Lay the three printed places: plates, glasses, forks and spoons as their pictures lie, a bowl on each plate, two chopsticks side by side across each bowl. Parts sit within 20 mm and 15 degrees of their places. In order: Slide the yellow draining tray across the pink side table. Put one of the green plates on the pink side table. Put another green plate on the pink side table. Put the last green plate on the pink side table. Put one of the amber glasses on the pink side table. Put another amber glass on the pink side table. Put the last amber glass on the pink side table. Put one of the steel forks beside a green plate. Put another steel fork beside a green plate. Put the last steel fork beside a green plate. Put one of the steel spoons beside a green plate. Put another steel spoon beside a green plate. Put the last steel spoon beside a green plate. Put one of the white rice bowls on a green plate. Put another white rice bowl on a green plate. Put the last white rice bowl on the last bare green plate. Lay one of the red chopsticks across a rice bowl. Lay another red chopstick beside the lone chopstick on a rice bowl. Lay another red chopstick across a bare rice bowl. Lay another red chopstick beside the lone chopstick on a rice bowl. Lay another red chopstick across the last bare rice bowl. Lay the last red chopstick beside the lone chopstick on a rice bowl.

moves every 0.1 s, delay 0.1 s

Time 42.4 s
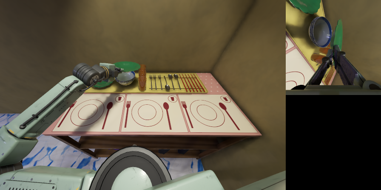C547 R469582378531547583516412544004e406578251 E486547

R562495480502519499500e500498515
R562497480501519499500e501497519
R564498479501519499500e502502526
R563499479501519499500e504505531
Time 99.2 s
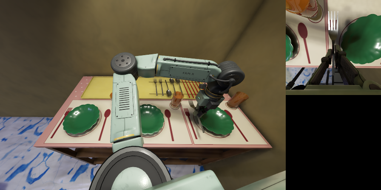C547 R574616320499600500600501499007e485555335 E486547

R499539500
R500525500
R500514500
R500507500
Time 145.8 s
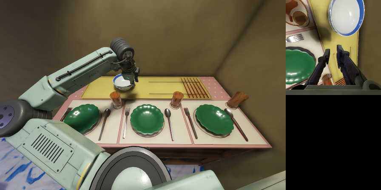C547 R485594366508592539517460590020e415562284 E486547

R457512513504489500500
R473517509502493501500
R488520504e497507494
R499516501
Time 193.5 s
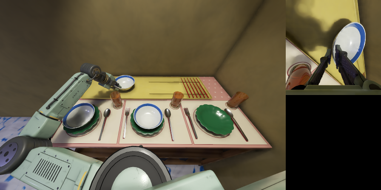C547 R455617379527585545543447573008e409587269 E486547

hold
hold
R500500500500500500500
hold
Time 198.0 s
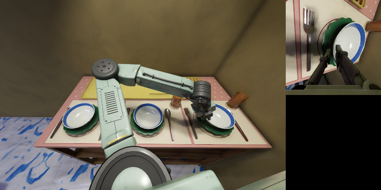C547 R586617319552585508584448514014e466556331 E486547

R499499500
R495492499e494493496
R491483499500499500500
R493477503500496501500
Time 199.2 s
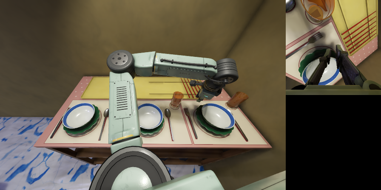C547 R584605344516594532539465585014e482549333 E486547

R500500542492453502500
R501501544492452500500e534502502
R502501542492453498500e532503501
R502500542493453497500e530507501
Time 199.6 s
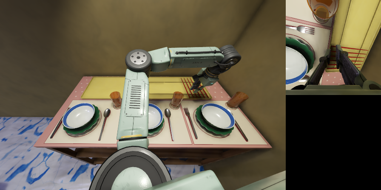C547 R584605363494597522473477594014e497549334 E486547

R502502542494453496500e530511501
R503505542495453494500e527512500
R503507542496453493500
R503513543497453492500
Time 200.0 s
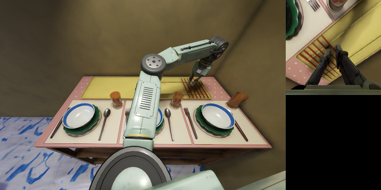C547 R585606381491599505417490554014e511553334 E486547

R502522540498456492500
R501527528500470495500
R501526515501485497500
R501516506502494498500
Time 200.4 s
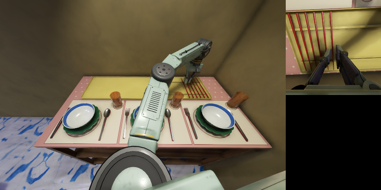C547 R586615395499600499400499504014e521562334 E486547

hold
hold
R501500500500501500500
hold
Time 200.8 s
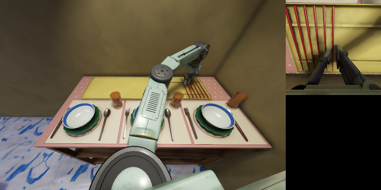C547 R586617396500600500400500500014e520564335 E486547

hold
R500506498
R501513497e495502501
R501519498
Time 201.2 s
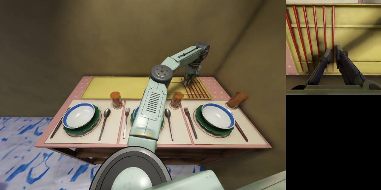C547 R586619395500600500400500501014e520565335 E486547

R501520498
R501517498500501500500
R500512499
hold
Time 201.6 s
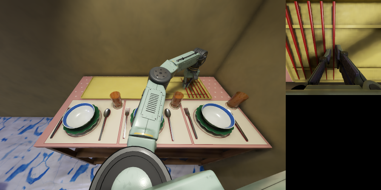C547 R587627394500600500400500502014e518567336 E486547

hold
R500500500
hold
R500500500500500500486
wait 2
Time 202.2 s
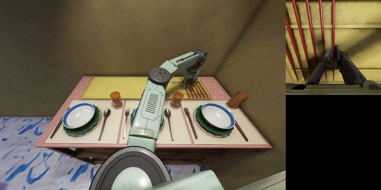C547 R587627395500600500400500502014e518568336 E486547

hold
hold
hold
R500499500
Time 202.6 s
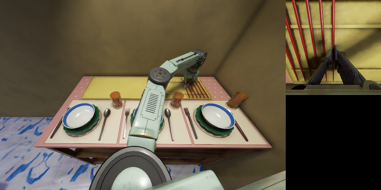C547 R587627395500600500400500502005e518568336 E486547

R500491500
R499480500
R495463498500501500500
R489450495500503500500e490472498
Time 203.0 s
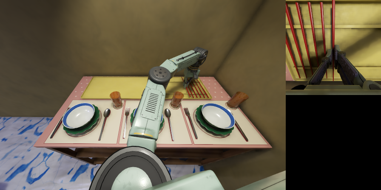C547 R586622394500600500400500502005e517564335 E486547

R477447490500506500500e474468499
R466451485500509500500e459470500
R455460481499511500500e447476499
R448467478499513501500e441480495
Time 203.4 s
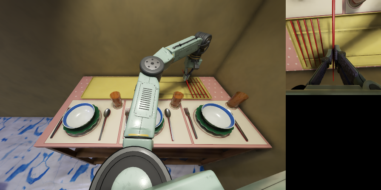C547 R578602391500600501400500510005e507554335 E486547

R444476476499514501500e437485491
R442483475498515500500e437490488
R440489474498515500500e437493484
R441494474499515501500e442497481
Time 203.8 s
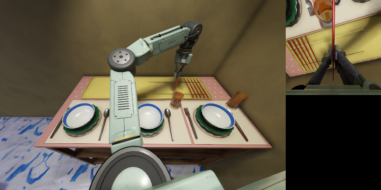C547 R554591380500600501405500530005e479547332 E486547

R439497473499516501500e441501477
R439498474499516500500e443504473
R440500475498515500500e447508471
R441501474498515500500e450510468
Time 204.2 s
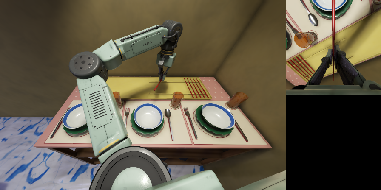C547 R528589369500600501414499551005e453547321 E486547

R439500473499516500500e451512464
R439500474499516500500e454511459
R439500474499516501500e459500452
R440501474499515501500e463501450
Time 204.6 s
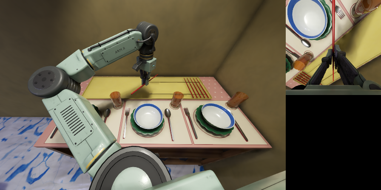C547 R502589358501600501428500569005e432551306 E486547

R440500474500515500500e467499445
R439501474499516500500e471502444
R439500474499516500500e477498442
R440500474500515500500e482499442
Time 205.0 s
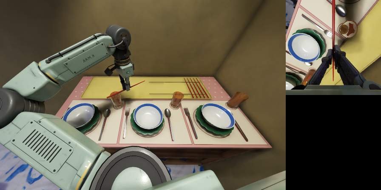C547 R476589347500600500445500584005e417551282 E486547

R439501474500515500500e488495441
R440503474499516501500e491500446
R441505475500515501500e496500451
R441509475500515501500e497505452
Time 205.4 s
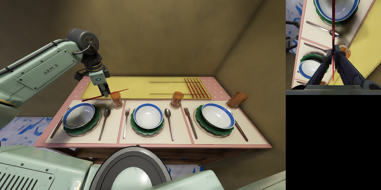C547 R447590334500600500469500595005e410551251 E486547

R443512475500515500500e501502456
R444517476500515500500e501508462
R447526477500514501500e499519469
R453535480500512501500e497528475
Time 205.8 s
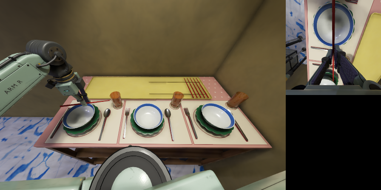C547 R422596324501600500491500600005e410555235 E486547

R469538487500508501500e497527484
R485535494500504501500e498520491
R496525499
R499515500
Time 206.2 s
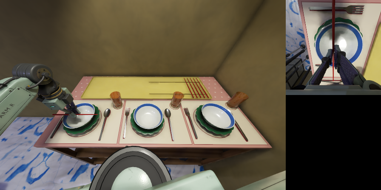C547 R411610319500600500500500600005e409563230 E486547

R500506500
hold
R501500501
hold
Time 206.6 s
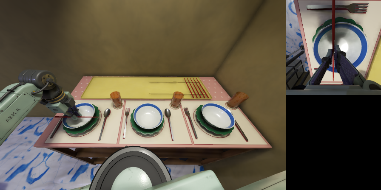C547 R410614319500600500501500600005e409565229 E486547

hold
R500500500
R500500500500500500510
R500500500500500500508
hold
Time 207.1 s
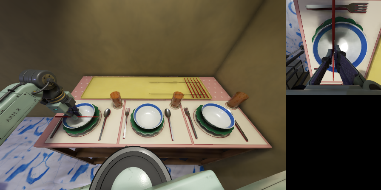C547 R410614319500600500501500600006e409566229 E486547

hold
R500494500
R500484500
R509475504500498500500
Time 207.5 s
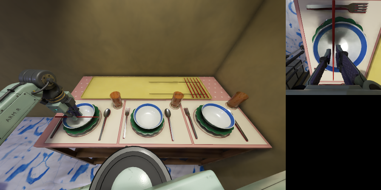C547 R410613319500600500501500600014e409565229 E486547

R525470510500494500500e502477514
R540472517500490500500e502474521
R551478522500488500500e501477528
R555486524500486500500e502478533
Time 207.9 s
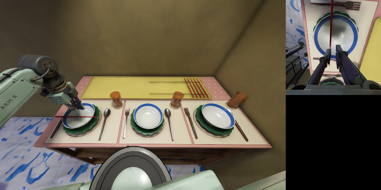C547 R420601323500600500492500600014e410557235 E486547

R556490524500486499500e504478536
R559492524500486499500e506479540
R559494525500485499500e509479542
R556496525500485499500e508491547
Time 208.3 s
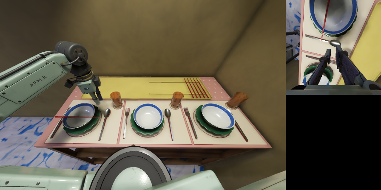C547 R445596333499600500472500596014e412547251 E486547

R556497524500486499500e509498551
R557498524500486499500e511503554
R559498525500485500500e516501556
R558498525500485500500e522497554
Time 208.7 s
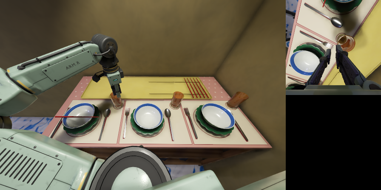C547 R470594344500600500452500588014e416544272 E486547

R558499525501485500500e525502554
R557500525501486499500e529501550
R558500525501486499500e535501550
R557500525501486500500e537505548
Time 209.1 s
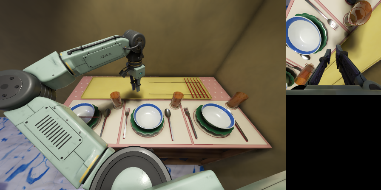C547 R496594355500600499434500575014e428544296 E486547

R556501524500485500500e541502543
R557502525500485499500e545496537
R557502525501486499500e547496533
R556503525501486500500e550497530
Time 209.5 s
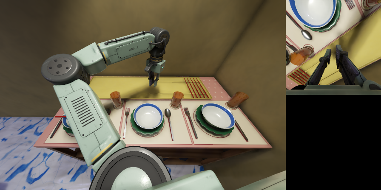C547 R521594365500600499419500559014e447544316 E486547

R556504525501485500500e553499527
R558505526501485500500e555502524
R556506525501486500500e556505520
R556508525501486500500e558508516
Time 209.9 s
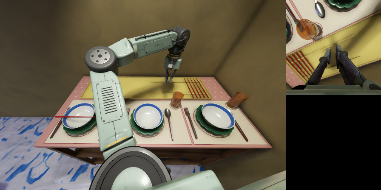C547 R546596376499600499408500540014e471544328 E486547

R556510526502486499500e561511514
R555513526502486499500e563514510
R555517525501486500500e568518504
R551523524501487500500e568522499
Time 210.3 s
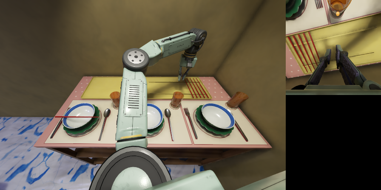C547 R571600386500600499402500520014e498549334 E486547

R545529522502488500500e565526494
R535533518502490499500e553527492
R520530511e530520495
R507522507501498500500e512513498
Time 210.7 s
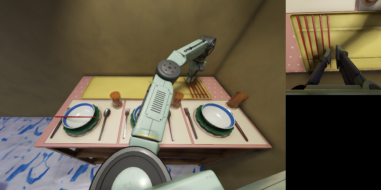C547 R591611394500600499400500503014e527559332 E486547

R501511504501499500500
hold
hold
hold
